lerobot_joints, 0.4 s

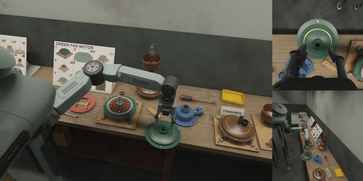R joints 21 104 94 78 76 90 -99, 520 -518 95, 0 0 -100, -1 100 0, 68. Torso joints 594. Base. Camera -224 -529 934, 74 16 -65, 22 -98 1
{"j1.pos": 21.0, "j2.pos": 103.8, "j3.pos": 93.6, "j4.pos": 78.3, "j5.pos": 75.8, "j6.pos": 89.6, "j7.pos": -99.3, "grip.pos": 57, "t1.pos": 594.3, "forward.pos": 0.0, "left.pos": 0.0, "turn_left.pos": 0.0}

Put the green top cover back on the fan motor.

{"j1.pos": 20.9, "j2.pos": 103.1, "j3.pos": 94.1, "j4.pos": 78.8, "j5.pos": 76.4, "j6.pos": 88.7, "j7.pos": -99.7, "grip.pos": 57, "t1.pos": 594.2, "forward.pos": 0.0, "left.pos": -0.2, "turn_left.pos": 0.0}
